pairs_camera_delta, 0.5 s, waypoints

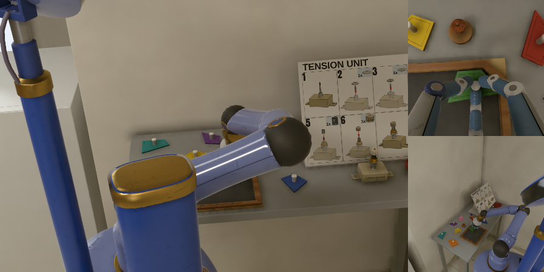R 92 88 1679, 5 51 86, 87 40 -29, 11, tips 0 -14 146, 11 6 147, -12 7 146. Camera 994, -7 -85 -52

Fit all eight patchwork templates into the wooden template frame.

position x=+2 y=+0 z=+4 rotation rx=+0.0 ry=+0.1 rz=+0.0 grip=-11 thumb thumb_x=+0 thumb_y=+3 thumb_z=-1 index index_x=-3 index_y=-2 index_z=-1 middle middle_x=+3 middle_y=-2 middle_z=-1
